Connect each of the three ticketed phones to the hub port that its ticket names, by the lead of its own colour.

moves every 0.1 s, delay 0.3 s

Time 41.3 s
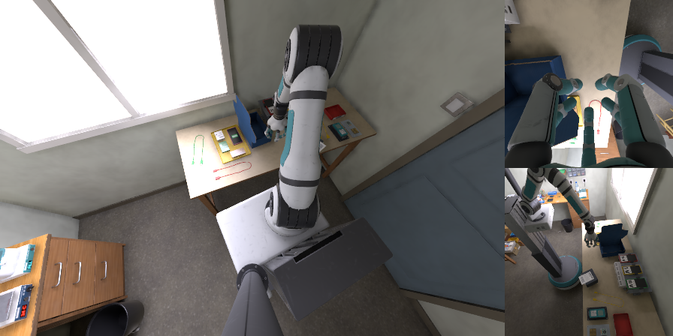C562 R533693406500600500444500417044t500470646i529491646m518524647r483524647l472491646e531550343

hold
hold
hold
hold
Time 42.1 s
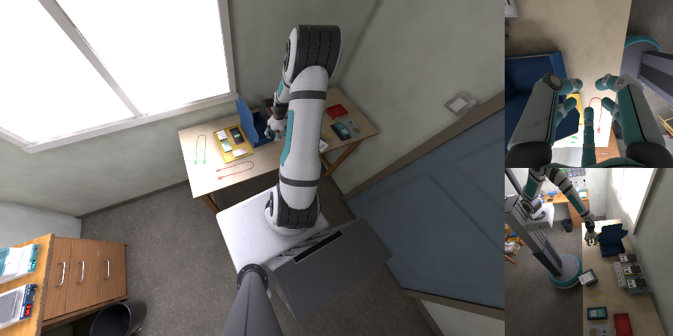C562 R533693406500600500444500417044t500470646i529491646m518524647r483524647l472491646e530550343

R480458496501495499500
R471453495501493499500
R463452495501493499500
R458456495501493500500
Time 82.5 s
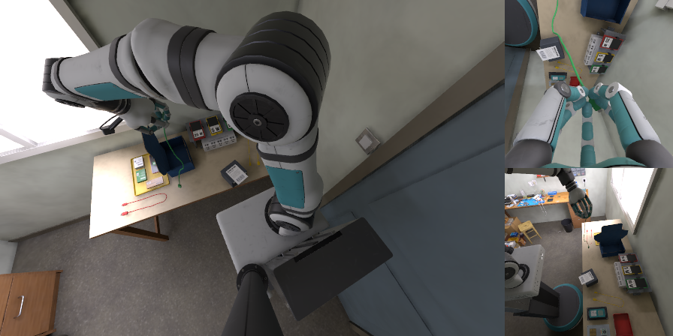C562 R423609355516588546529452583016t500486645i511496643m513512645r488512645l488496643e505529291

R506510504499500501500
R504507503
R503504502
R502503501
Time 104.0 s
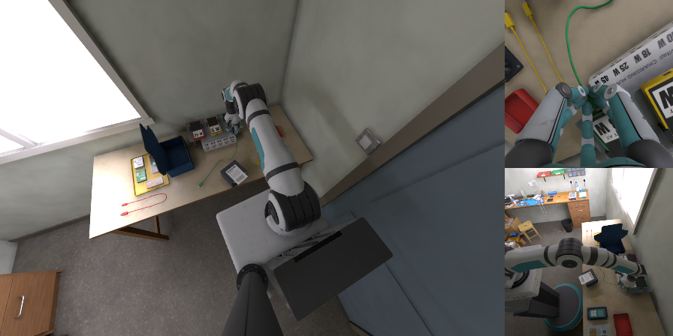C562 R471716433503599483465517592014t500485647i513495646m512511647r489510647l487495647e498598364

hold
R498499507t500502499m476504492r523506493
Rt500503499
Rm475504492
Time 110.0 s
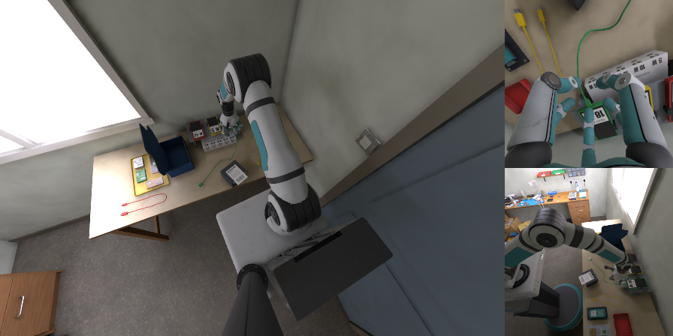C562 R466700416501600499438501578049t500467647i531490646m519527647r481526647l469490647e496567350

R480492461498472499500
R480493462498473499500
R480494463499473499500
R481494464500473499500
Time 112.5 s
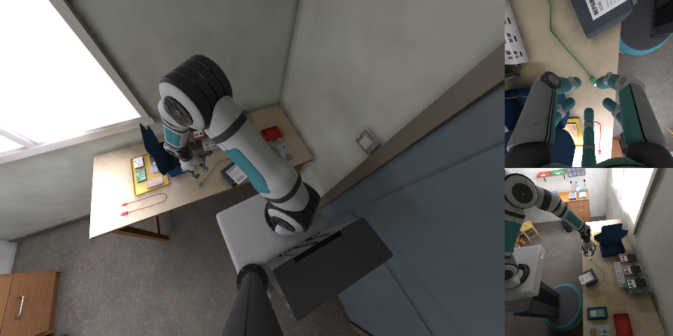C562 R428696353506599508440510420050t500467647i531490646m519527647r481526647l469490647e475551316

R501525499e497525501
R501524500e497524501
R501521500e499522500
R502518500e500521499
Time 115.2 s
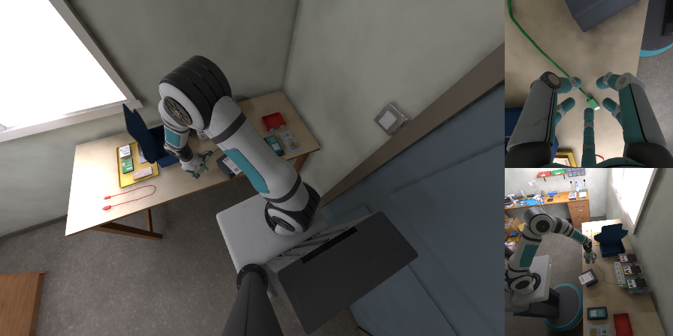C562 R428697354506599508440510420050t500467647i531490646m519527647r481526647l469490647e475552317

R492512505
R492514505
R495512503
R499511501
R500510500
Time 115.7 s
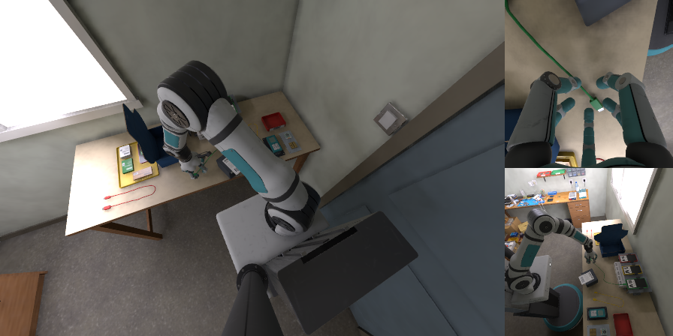C562 R426701355507599509440511421050t500467647i531490646m519527647r481526647l469490647e472556318

hold
R501501500
R502501500500501500500t500504500i497501500m498498500r502498500l504501500
Rt500507500i494502500m496495500r504495500l507502500
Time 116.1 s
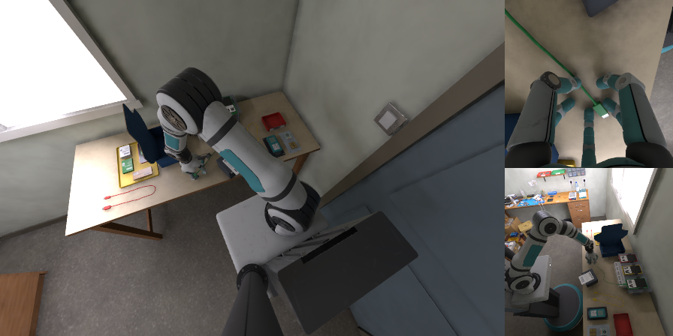C562 R425706356506599509440511421049t500467647i531490646m519526646r481526646l469490647e469559320

Rt500510500i491503500m494492500r506492500l510503500
Rt500511500i489504500m494491500r506491500l511504500
Rt500512500i488504500m494491500r507491500l511504500
Rt500506499i490503499m494492500r505492500l506502499
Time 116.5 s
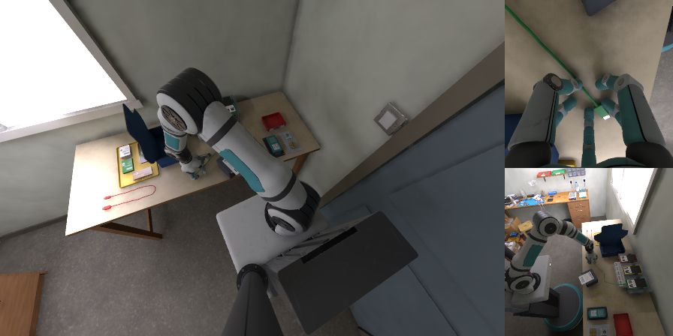C562 R425706356506599508439511421038t500473647i526491647m516522646r484522646l474491647e469559320

Rt500506499i495502499m497496500r503496500l506502499
Ri497501500m497497500r502497500
Rt500504499i496501498m498498498r502498498l505502498
Rt500504498i494502497m497496497r503496497l506502497
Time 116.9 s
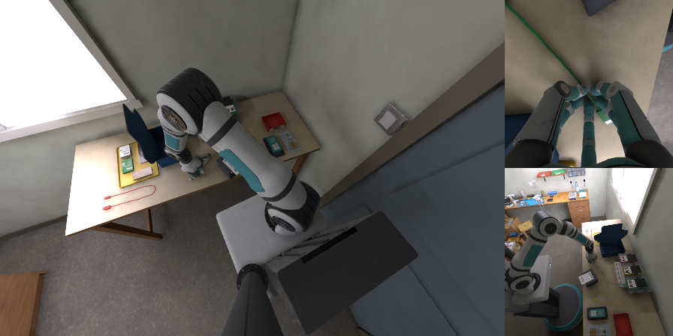C562 R425706356506599509439511421017t500483647i516495647m510514646r490513646l483495647e469559320

Rt500504498i494502497m497496497r503496497l506502497
hold
Rm499498499
hold
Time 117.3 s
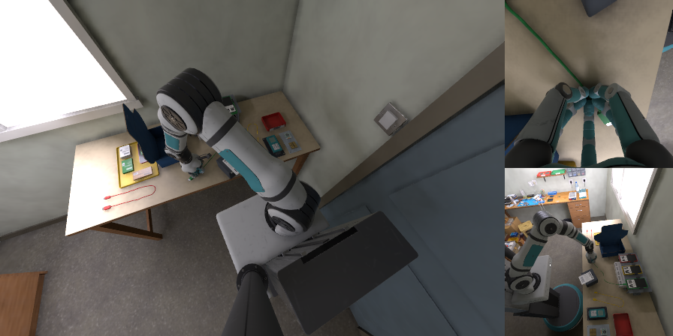C562 R425706356507599509439511421009t500488645i511497645m507510644r493510644l489497645e469559320

R501500500
hold
hold
R501500499
R501501499
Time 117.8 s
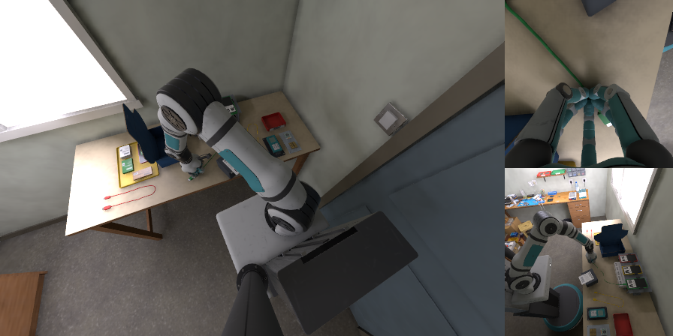C562 R425706356507599509439511421008t500488645i511497645m507510644r493510644l489497645e469559320

R501502499
hold
R501503499
hold
hold
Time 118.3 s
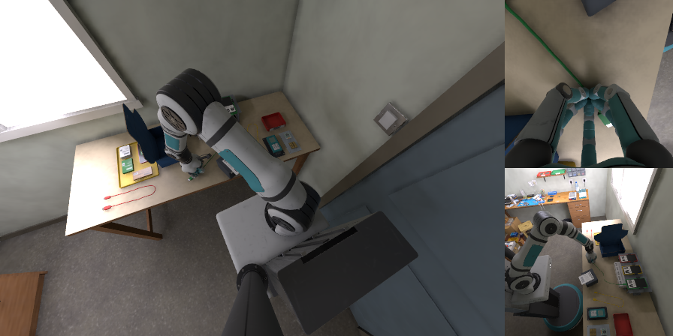C562 R425706356507599509439511421008t500488645i511497645m507510644r493510644l489497645e469559320

R501501499
R501500499
R501498499
R501496500
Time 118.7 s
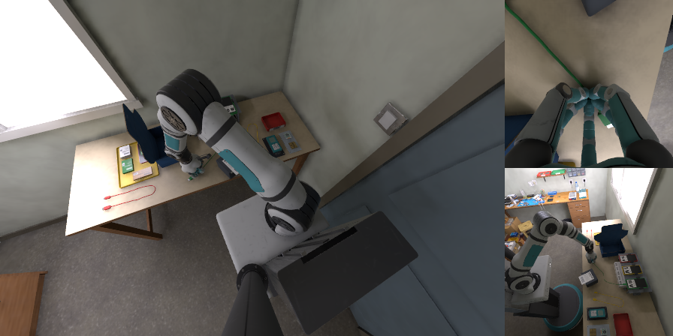C562 R425707356507599509439511422008t500488645i511497645m507510644r494510644l490497644e469559320

R501494500
R502491499
R502487499
R501484499t500498501i503499502m502503502r498502502l497499502
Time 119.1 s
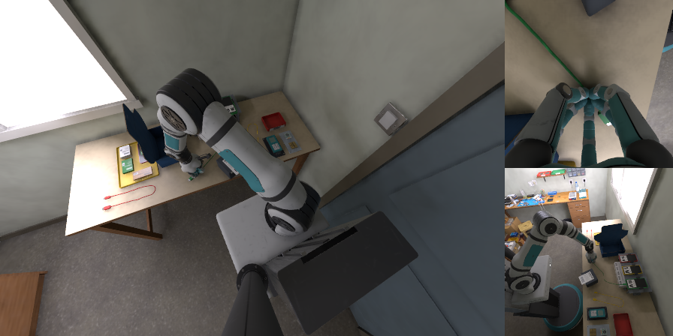C562 R425706356507599509439511421008t500488645i511497645m507510644r494510644l490497644e470559320

R501481500t500499501i501499501m501502501r498502501l498499501
R501480500t500502499i496501498m498498499r501497499l503501498
R501487500m497496498r502496498
Rt500499501i502499501m500500501r499501501l499499501
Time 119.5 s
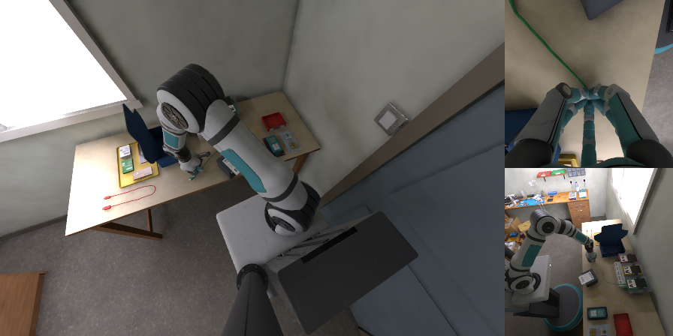C562 R425700356507599509439511421010t500487646i512496646m508511645r493511645l488496645e472555318

Rm501501502r499502502
hold
Rl499500501
hold
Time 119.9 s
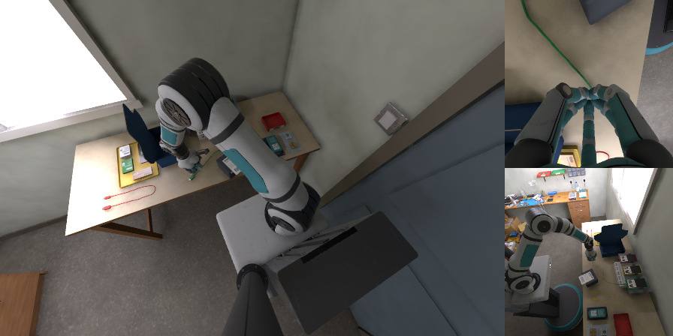C562 R425696356507599509439511421010t500487646i512496645m507511645r492510645l488496645e474553317

R502499499t500498500i502500500m501501500r499501500l498500500
R504500497t500495500i505498500m503504500r497504500l495499500
R505500495t500492500i508497500m505507500r495507500l492497500
R506500494t500490500i510497500m507509500r494509500l490496500
R506501494t500489500i511497500m507510500r493509500l489496500
R505501494500499500500t500488500i512496501m507510500r493510500l488496500
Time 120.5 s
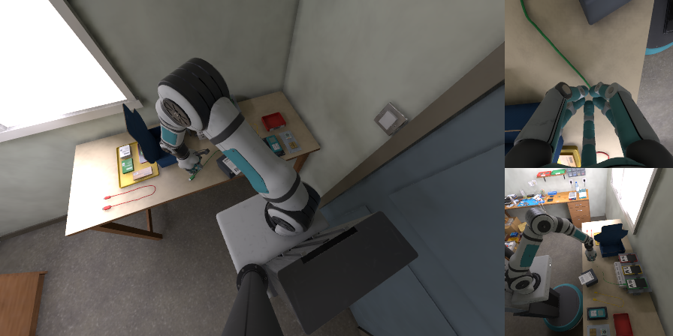C562 R425696355507599509439511421017t500483647i516495646m509513646r490513647l485495646e474552317

R505501494
R504500496r497504500
Rt500499500
hold
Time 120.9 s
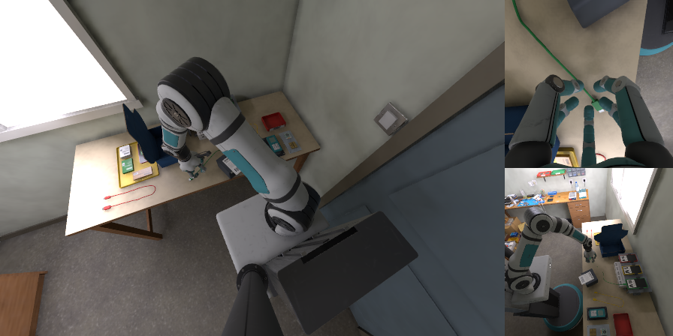C562 R427697353507599509440511421044t500469647i528491646m517524646r483524646l472491646e474552316

hold
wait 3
R494505499500501500500
R487510498500502500500
R486513497500502500500
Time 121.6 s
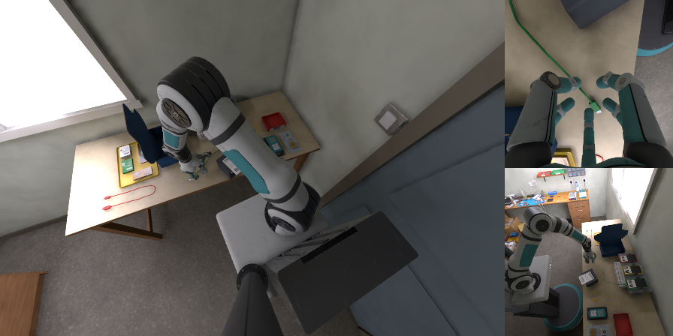C562 R428697352507599509440511421050t500467647i532490647m519527646r481526646l468489646e474552316

R490513498500502501500
R496512499
R499510499
R501506499
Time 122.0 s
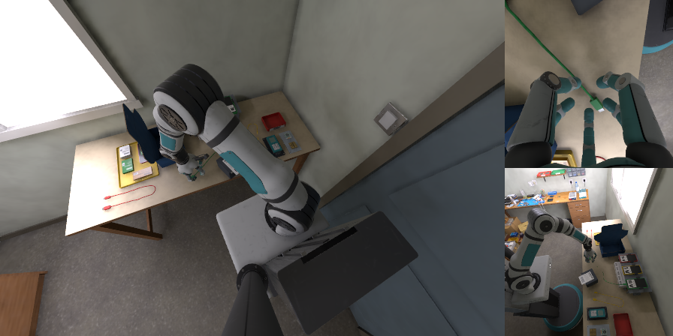C562 R423701352507599508438511422050t500467647i532490647m519527646r481526646l468489646e470556316

hold
hold
Rt500502500i497501500m500499501r500499501l501501501
R501500500t500506499i494502499m498496500r502496500l504502500
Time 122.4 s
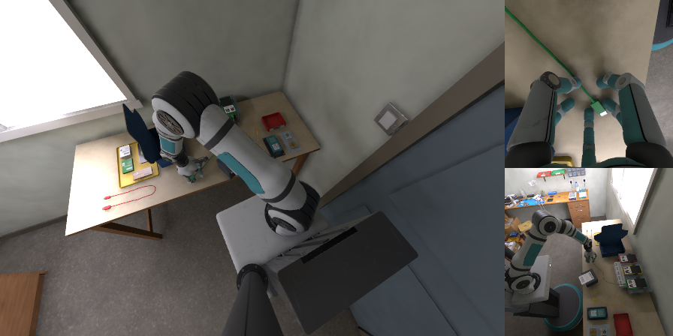C562 R422706351506599508437511423049t500467647i532490647m519527646r481526646l468489646e468559317

Rt500509500i491503499m496494500r505494500l508503500
Rt500511500i490504500m494492500r506492500l510503500
Rt500511500i489504500m493491500r507491500l511503500
Rt500511500i489504500m496496500r504495500l511504500
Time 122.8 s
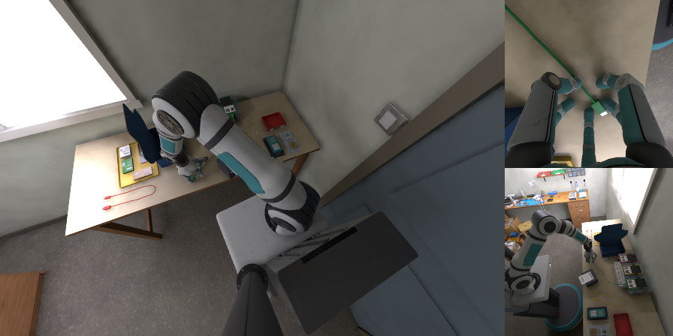C562 R421706351506599508437510423044t500471646i528491647m518525646r482524647l470491647e468559318

Rt500505500i495502500m501503500r499502500l506502500
Rt500504499i495501499r499504499l506502499
Rt500503498i495501497m494495497r506495497l505501497
Rt500504498i494502496m492492497r508492497l506502496
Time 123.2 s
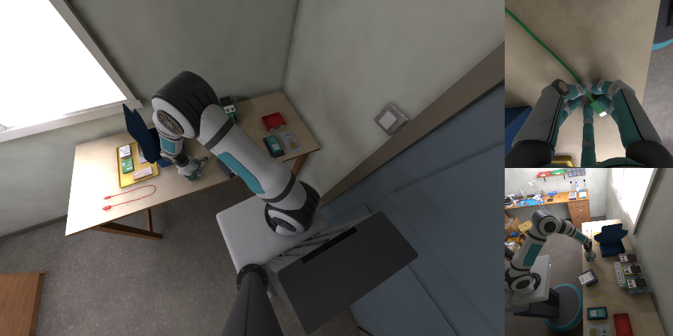C562 R421706351506599508437510423026t500484647i516495647m515518647r485517647l482494647e468559318

hold
Ri497501499l502501499
hold
hold
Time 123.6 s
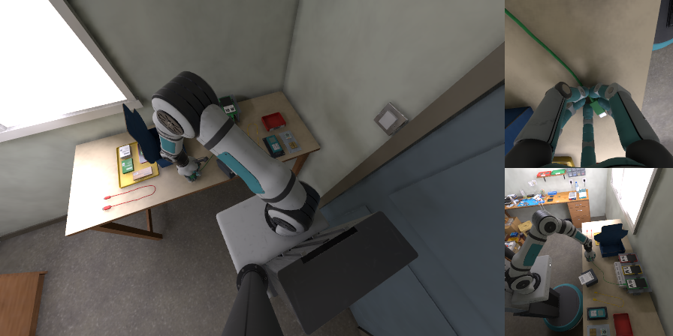C562 R422706351506599508437510423020t500487645i511497644m515515646r486514646l488496644e468559317

hold
hold
hold
hold
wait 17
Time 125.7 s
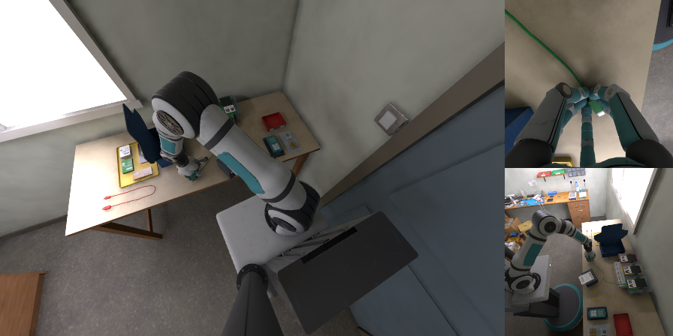C562 R422706351506599508437511423018t500488645i510497644m515514646r486512646l489497644e468559317

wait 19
R501500500
hold
Rm493497498r507497498
R502501499l502500499
hold
R502502500i498500499
R502503500t500502499
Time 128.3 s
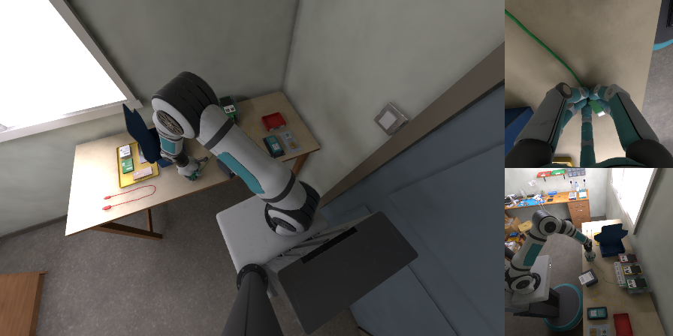C562 R421706351506599508437510423017t500488645i510497644m515513646r486512646l489497644e468559318

hold
R502504500
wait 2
R502502500
R502501500
R502499500
R502497500
R502494500
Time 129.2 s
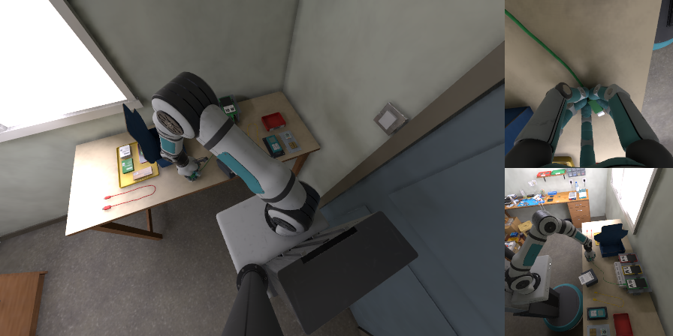C562 R421706352506599508437510423017t500488645i510497644m515512646r486511646l489497644e467559318

R502491499r507498497
R501487499
R501484499
R501481499
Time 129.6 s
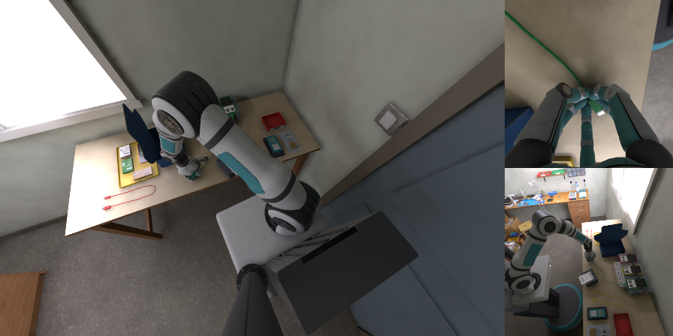C562 R422705351506599508437510423017t500488645i510497644m515512646r486511646l489497644e469558317

R501480500
R502487500
hold
hold
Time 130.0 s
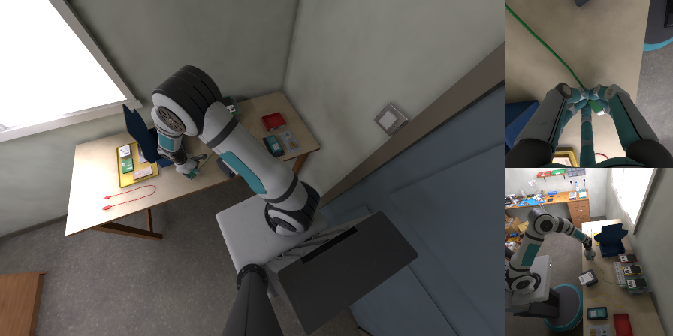C562 R422698351506599508437511423017t500488645i510497644m515512646r486511646l489497644e472553315

hold
hold
R502497506500506500500
R503495513500513500500
R505494518500518500500
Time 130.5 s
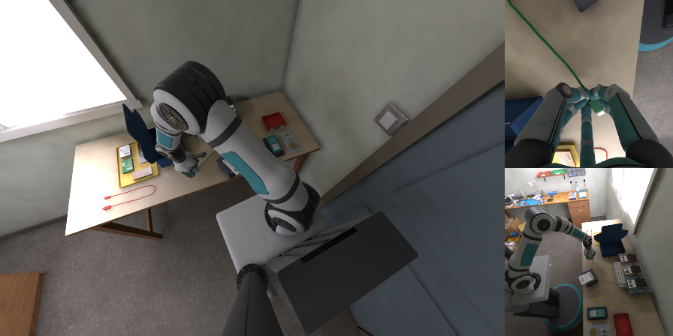C562 R422696351506599508437511423017t500488645i510497644m515512646r486511646l489497644e472553315

R506493521500520500500
R506492522500521499500
R506493522500522499500
R505493522500522500500
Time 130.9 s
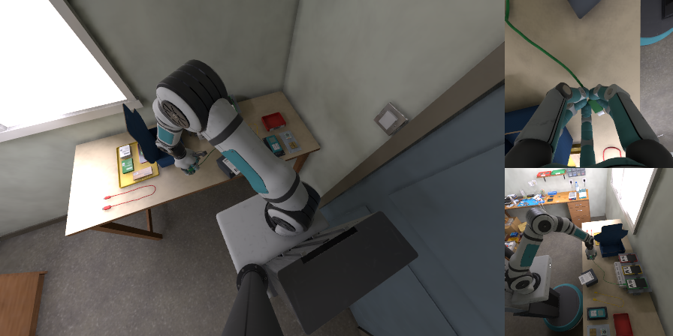C562 R423694357508599507423511437017t500488645i510497644m515512646r486511646l489497644e474554318

R505493523500521500500
R506495523500521500500
R506497522500522500500
R506498522500522500500
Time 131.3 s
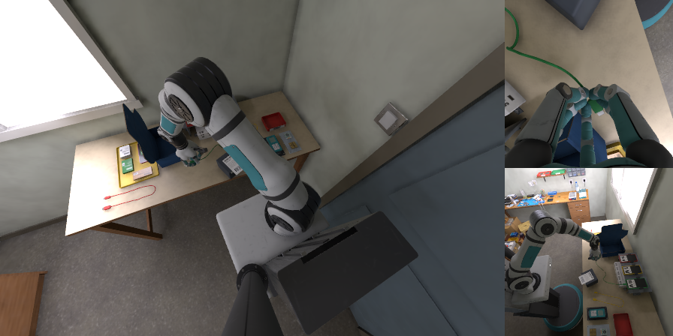C562 R425692366510599504409511461017t500488645i510497644m515512646r486511646l489497644e475555322

R507499522500521500500
R509500522500521500500
R511500521500521500500
R513500520500521500500
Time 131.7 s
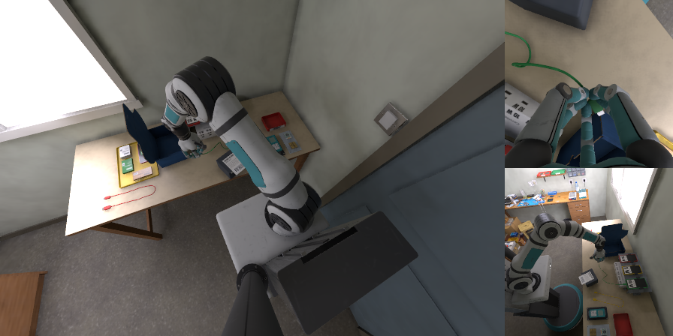C562 R427691377511599499401511496017t500488645i510497644m515512646r486511646l489497644e476559329

R513500520500521500500
R514500520500521500500
R514500520500521500500
R515500519500522500500
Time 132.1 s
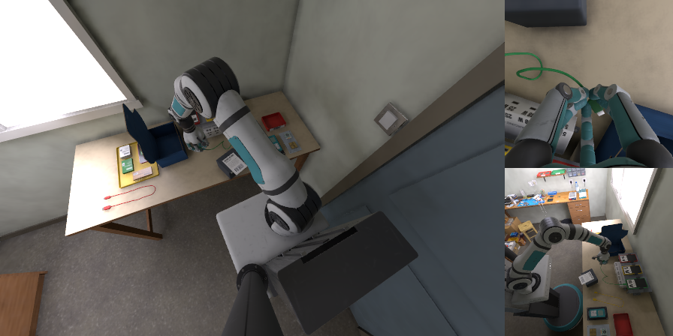C562 R431691385511599496404512524017t500488645i510497644m515512646r486511646l489497644e478561333

R515499518500522500500
R517500517500521500500
R518500517500521500500
R519500515500521501500
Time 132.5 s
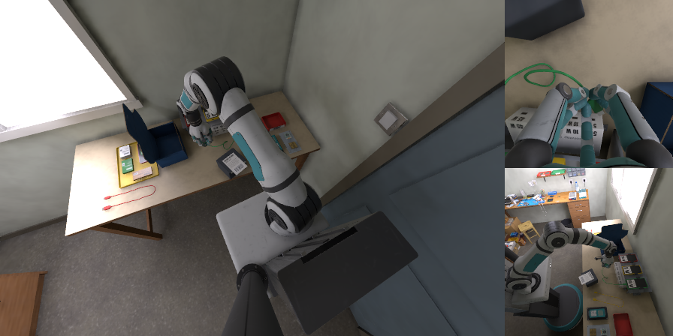C562 R437692394509599492419512557017t500488645i510497644m515512646r486511646l489497644e482564339

R520500513500521501500
R520503513500521500500
R519507512500520500500
R513515510500514500500
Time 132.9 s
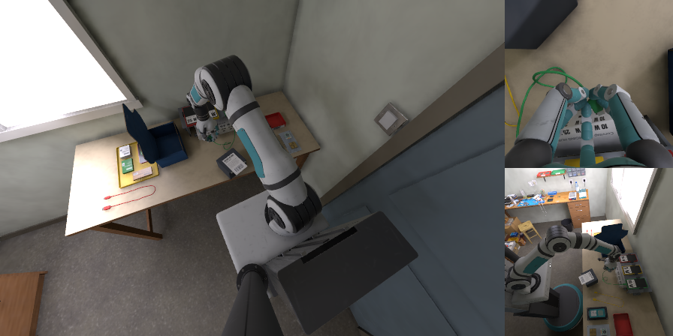C562 R443692400506599489437512577017t500488645i510497644m515512646r486511646l489497644e485565342

R507521508500507500500
R501520506
R499513506
R500506504
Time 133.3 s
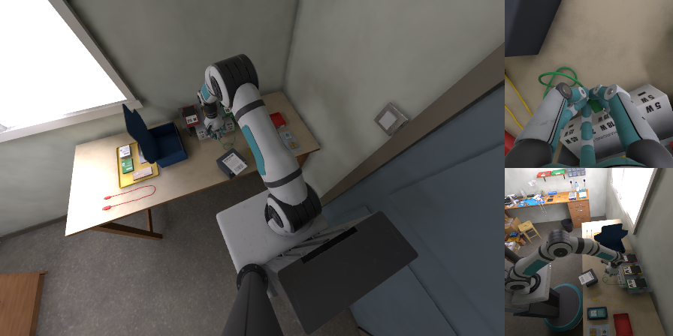C562 R450697406503599488462513591017t500488645i510497644m515512646r486511646l489497644e488569348

hold
hold
R501498499
hold
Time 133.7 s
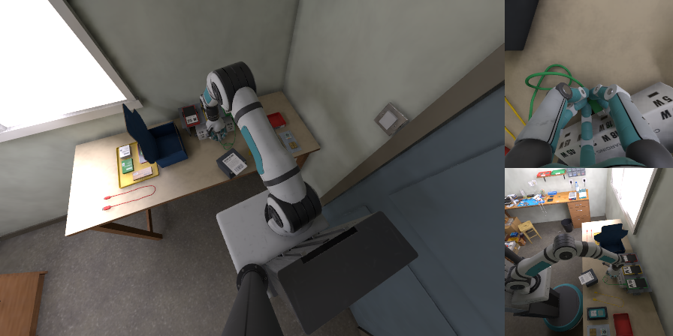C562 R450702408503599488462513592017t500488645i510497644m515512646r486511646l489497644e488573350

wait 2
R500499503497501497500
R498498506495502494500
R499499505
R500500503499501499500
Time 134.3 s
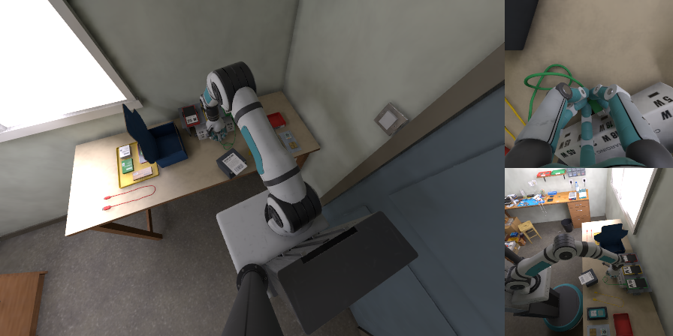C562 R450702408503599488462512592017t500488645i510497644m515512646r486511646l489497644e488573350

R500501503
hold
hold
hold
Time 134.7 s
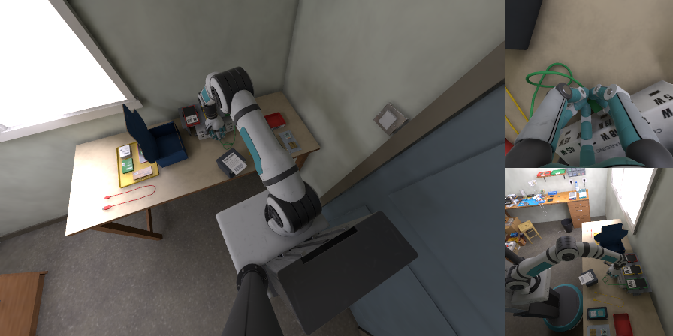C562 R449702410507598483465518592015t500488645i510497644m515510646r486510645l489496644e486577352

hold
R499502505499501497500
R498504507499503495500
hold
hold
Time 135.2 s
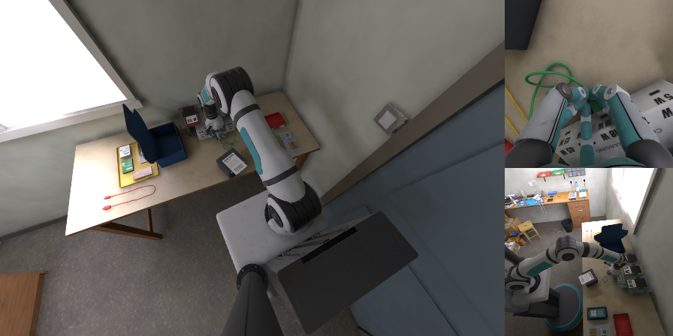C562 R449702410508598484465518592015t500488645i510496644m515509645r486509645l489496644e486577352

hold
hold
hold
hold
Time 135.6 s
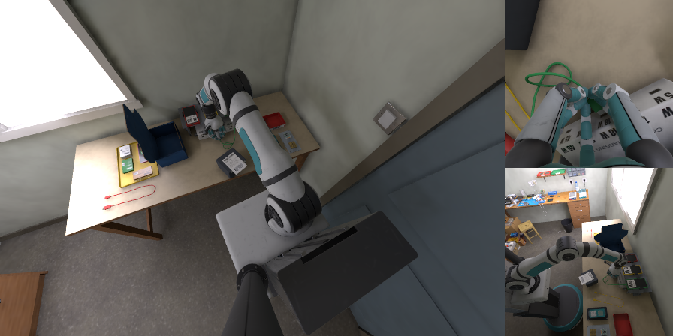C562 R449701411510598484467518593014t500487645i510495644m515506645r486509645l489496644e485578353

hold
R501506500501500501500
R503507494505500504500
R505508490508500505500i498502499
R506507488509499506500r507499498
R505505489510499506500
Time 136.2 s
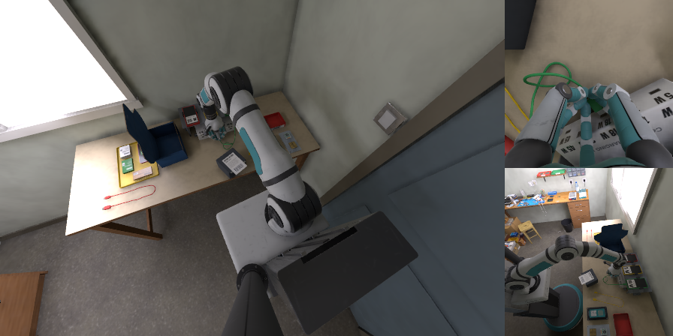C562 R449703409506599489466512593015t500488645i510496644m515509646r486510646l489496644e486574350

R504505492510500504500
R502505497506500502500
R502504500502500501500
R501505500
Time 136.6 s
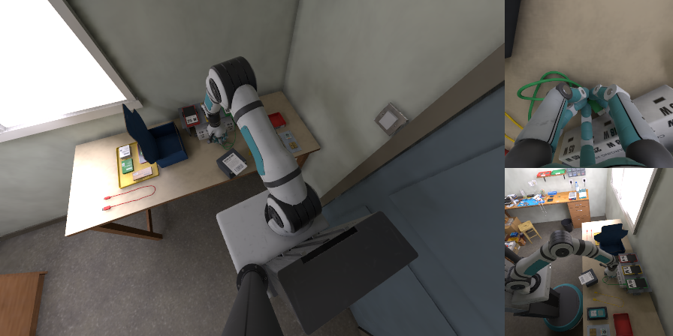C562 R451706406499600502465498593016t500489645i510497644m515511646r486511646l489497644e488568347

R501505500
R501506501
hold
hold
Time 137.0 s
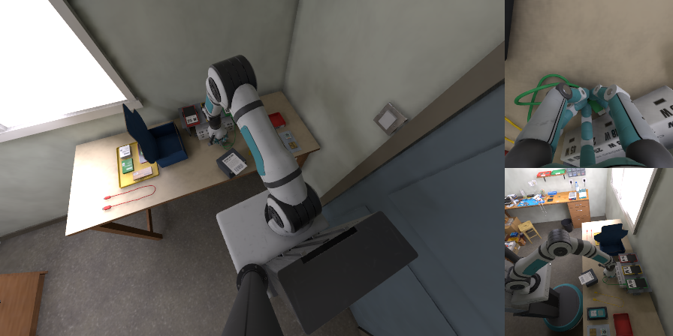C562 R450706406498600506465494593016t500489644i510498644m515511646r486511646l489497644e487567346

hold
Rm493499498
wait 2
R501504500
R501503500
R501500501500500500500
R501496502499500500500
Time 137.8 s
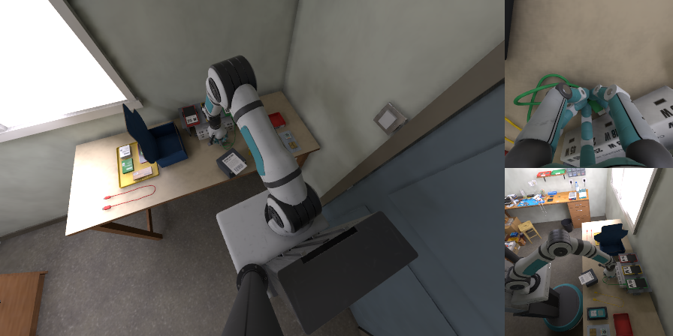C562 R450706406498600506465494593016t500489644i510498644m515511646r486511646l489497644e487567346

R500492503497500499500
R500490504496500499500
R500491504497500499500
R500494503498500499500
